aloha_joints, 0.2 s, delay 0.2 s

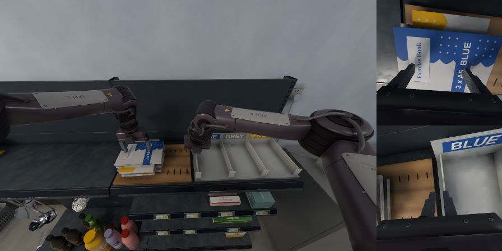R joints 101 25 -98 95 -74 -15 -18, 584 -55 1138, 45 5 -89, -3 -100 -7, 16. L joints 121 26 -132 77 -68 32 -42, 586 224 1146, 0 0 -100, 2 -100 0, 100. Torso joints 867. Base. Camera 146 -3 1595, 81 -4 -58, -4 -100 0
[2.105, 0.454, -2.310, 1.347, -1.193, 0.564, -0.726, 0.91, 1.755, 0.435, -1.709, 1.653, -1.285, -0.265, -0.318, 0.15, 0.867, 0.000, 0.000, 0.000]

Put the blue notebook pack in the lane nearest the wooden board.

[2.109, 0.455, -2.309, 1.350, -1.196, 0.565, -0.725, 0.91, 1.575, 0.463, -1.468, 1.663, -1.410, -0.409, -0.351, 0.24, 0.864, 0.000, 0.000, 0.000]
